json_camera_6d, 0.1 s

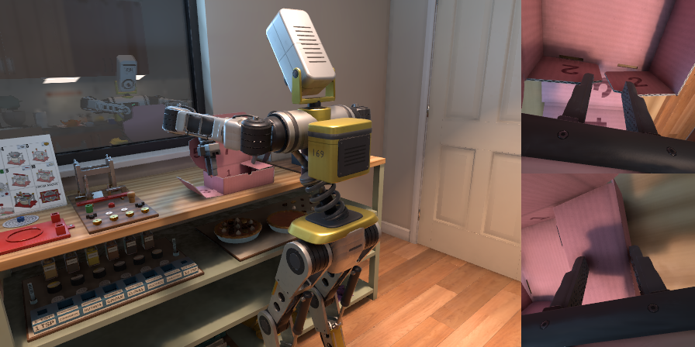R -8 -54 1582, -34 87 36, 79 6 61, 49. L -200 -4 1447, 13 98 15, 55 5 -83, 35. Base. Camera 453, -4 -96 -27
{"right": {"position": [-0.008, -0.054, 1.582], "rotation": [-0.508, -0.489, 0.709, 0.793, 0.055, 0.606], "gripper": 0.049}, "left": {"position": [-0.200, -0.004, 1.447], "rotation": [0.822, -0.191, 0.536, 0.553, 0.050, -0.831], "gripper": 0.035}, "base": [0.000, 0.000, 0.000]}

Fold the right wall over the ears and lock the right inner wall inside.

{"right": {"position": [-0.015, -0.047, 1.582], "rotation": [-0.507, -0.499, 0.703, 0.800, 0.033, 0.600], "gripper": 0.048}, "left": {"position": [-0.200, 0.011, 1.450], "rotation": [0.822, -0.191, 0.536, 0.551, 0.033, -0.834], "gripper": 0.037}, "base": [0.000, 0.000, 0.000]}
